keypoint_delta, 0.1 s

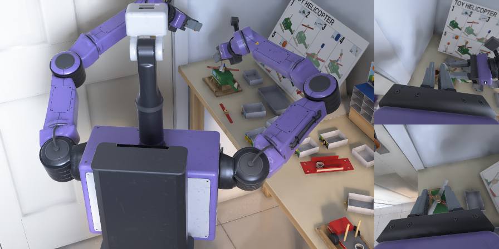R 121 956 1627, -28 67 68, 92 0 38, 40. L 27 852 1661, 71 54 45, 53 0 -84, 14. Base. Camera 1074, 0 61 79, 100 0 0

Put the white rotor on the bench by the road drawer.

R500500500537501516463501485 L500500500493500512508500488 B500500500
